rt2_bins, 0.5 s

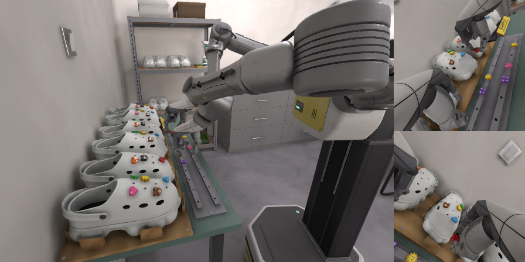R 672 -44 112, 30 -4 -95, 94 18 29, 8, tips 16 33 134, 17 66 136, 7 48 68, -11 46 60. L 606 123 86, 1 0 -100, -92 38 -1, 16, tips 15 -28 134, 16 -73 135, 7 -47 80, -11 -44 71. Camera 586 732 430, -3 -92 -39, -100 3 -1

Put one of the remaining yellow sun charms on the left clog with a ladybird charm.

0 174 75 141 124 104 125 255 128 128 128 128 128 128 128 128 128 128 128 128 145 52 109 128 128 128 217 128 128 128 128 128 128 128 128 128 128 128 128
